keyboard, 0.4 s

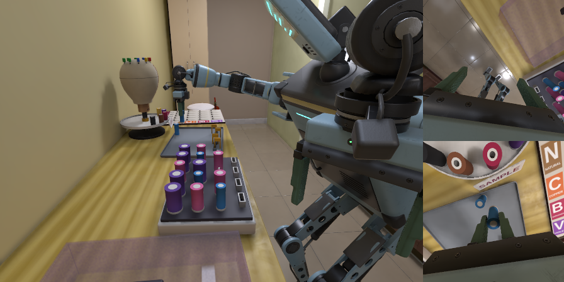R -167 290 1122, -1 100 0, 15 0 99, 24. L 165 194 217, 0 100 0, -69 0 73, 110. Base. Camera 414, -1 38 93, 100 2 0

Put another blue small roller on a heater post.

R> d17 r59 s53 q1 x4
